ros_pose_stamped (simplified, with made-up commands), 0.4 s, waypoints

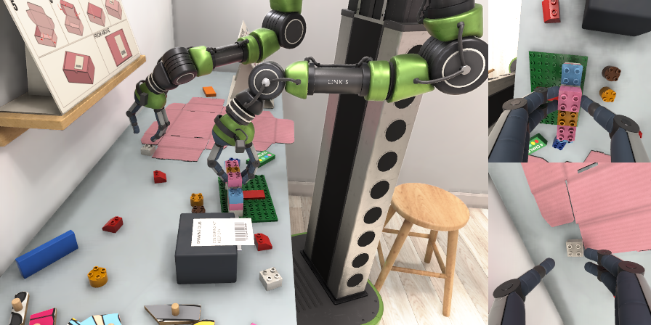R 485 -200 820, 19 -8 -98, -81 56 -20, 43, tips 0 -31 145, 12 29 146, -12 29 146. L 316 125 838, -3 2 -100, 98 -21 -4, 25, tips 0 21 144, 12 -21 146, -12 -21 146. Base. Camera 534 789 1281, -29 -81 -50, -95 32 3
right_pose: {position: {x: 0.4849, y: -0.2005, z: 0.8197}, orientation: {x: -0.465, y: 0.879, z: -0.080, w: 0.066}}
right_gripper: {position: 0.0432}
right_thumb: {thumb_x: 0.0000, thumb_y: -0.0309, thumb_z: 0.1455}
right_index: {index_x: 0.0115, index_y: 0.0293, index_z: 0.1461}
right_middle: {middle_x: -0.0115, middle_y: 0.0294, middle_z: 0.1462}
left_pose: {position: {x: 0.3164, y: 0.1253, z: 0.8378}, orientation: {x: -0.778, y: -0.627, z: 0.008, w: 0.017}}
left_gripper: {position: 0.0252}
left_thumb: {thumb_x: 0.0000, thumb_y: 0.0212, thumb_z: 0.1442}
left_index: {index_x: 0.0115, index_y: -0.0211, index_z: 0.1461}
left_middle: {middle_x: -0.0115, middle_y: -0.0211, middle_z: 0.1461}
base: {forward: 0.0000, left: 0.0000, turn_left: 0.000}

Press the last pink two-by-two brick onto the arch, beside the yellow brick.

right_pose: {position: {x: 0.4847, y: -0.2005, z: 0.8199}, orientation: {x: -0.465, y: 0.879, z: -0.080, w: 0.066}}
right_gripper: {position: 0.0429}
right_thumb: {thumb_x: 0.0000, thumb_y: -0.0311, thumb_z: 0.1455}
right_index: {index_x: 0.0115, index_y: 0.0294, index_z: 0.1461}
right_middle: {middle_x: -0.0115, middle_y: 0.0295, middle_z: 0.1461}
left_pose: {position: {x: 0.3158, y: 0.1250, z: 0.8183}, orientation: {x: -0.778, y: -0.628, z: 0.007, w: 0.017}}
left_gripper: {position: 0.0099}
left_thumb: {thumb_x: 0.0000, thumb_y: -0.0049, thumb_z: 0.1322}
left_index: {index_x: 0.0115, index_y: 0.0013, index_z: 0.1374}
left_middle: {middle_x: -0.0115, middle_y: 0.0028, middle_z: 0.1363}
